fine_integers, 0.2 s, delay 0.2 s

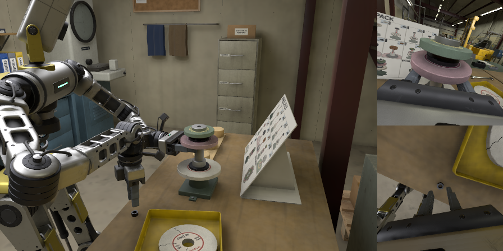R 356 -183 56, 0 0 -100, 44 -90 0, 32. L 550 -25 163, 91 -40 4, -40 -91 0, 69. Base. Camera 530 -949 544, -1 95 -32, 100 1 -1
35610,-18260,5557,-30584,-7121,8,3181,54999,-2499,16282,19447,-4121,20311,6857,0,0,0

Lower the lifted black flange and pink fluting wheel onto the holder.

35543,-18255,5596,-30588,-7121,-7,3181,54912,-2488,15547,19370,-4102,20380,5867,-17,0,-1
